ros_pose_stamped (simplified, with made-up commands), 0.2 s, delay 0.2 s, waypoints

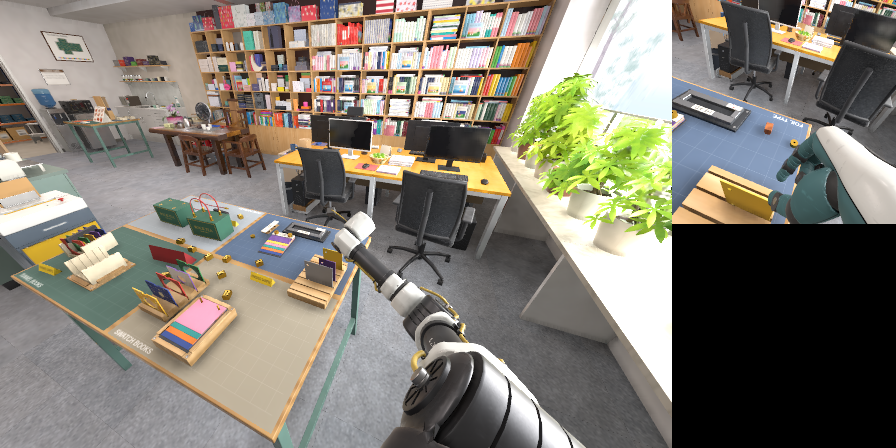R 525 -588 175, 40 14 -91, 37 -93 2, 4, tips 15 33 125, 16 60 125, 6 44 74, -10 40 66, -21 39 59. Base. Head -46 32. Camera 55 -71 712, 59 -60 -54, -72 -70 0
pose: {position: {x: 0.5249, y: -0.5884, z: 0.1754}, orientation: {x: -0.958, y: -0.185, z: -0.216, w: 0.030}}
gripper: {position: 0.0039}
thumb: {thumb_x: 0.0152, thumb_y: 0.0332, thumb_z: 0.1245}
index: {index_x: 0.0158, index_y: 0.0603, index_z: 0.1253}
middle: {middle_x: 0.0061, middle_y: 0.0438, middle_z: 0.0742}
ring: {ring_x: -0.0100, ring_y: 0.0403, ring_z: 0.0659}
little: {little_x: -0.0212, little_y: 0.0392, little_z: 0.0593}
base: {forward: 0.0000, left: 0.0000, turn_left: 0.000}
head: {pan: -0.799, tilt: 0.564}

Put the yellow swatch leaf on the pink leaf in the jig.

pose: {position: {x: 0.5250, y: -0.5813, z: 0.1404}, orientation: {x: -0.957, y: -0.189, z: -0.218, w: 0.032}}
gripper: {position: 0.0038}
thumb: {thumb_x: 0.0153, thumb_y: 0.0331, thumb_z: 0.1239}
index: {index_x: 0.0156, index_y: 0.0609, index_z: 0.1254}
middle: {middle_x: 0.0060, middle_y: 0.0437, middle_z: 0.0745}
ring: {ring_x: -0.0101, ring_y: 0.0404, ring_z: 0.0664}
little: {little_x: -0.0211, little_y: 0.0393, little_z: 0.0597}
base: {forward: -0.0001, left: -0.0005, turn_left: 0.000}
head: {pan: -0.796, tilt: 0.564}
